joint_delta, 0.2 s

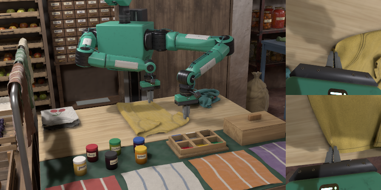R joints 84 -22 -103 93 -96 80 -105, 289 254 794, 0 -1 -100, 66 -75 0, 4. L joints 88 84 -104 108 84 -74 66, 465 517 794, 0 0 -100, 66 -75 0, 3. Torso joints 555. Base. Camera 2028 930 1462, -87 -36 -32, -37 93 -4

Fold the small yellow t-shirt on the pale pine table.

R498504501503499496498501 L502500503501502495500497 B500500500
